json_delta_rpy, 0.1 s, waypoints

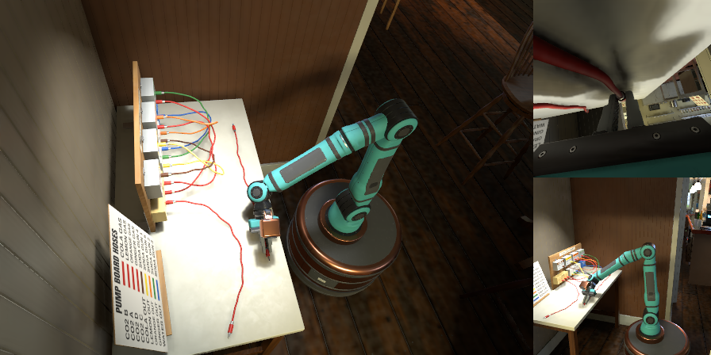R 595 184 16, 7 82 -57, -100 9 0, 13. Camera 907 649 1229, -28 -52 -81, -94 31 12

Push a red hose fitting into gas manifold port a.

{"arm": {"position": {"x": 5.1, "y": 7.6, "z": 57.5}, "rotation": {"roll": -0.8, "pitch": 0.1, "yaw": 0.1}, "grip": 0.00}}
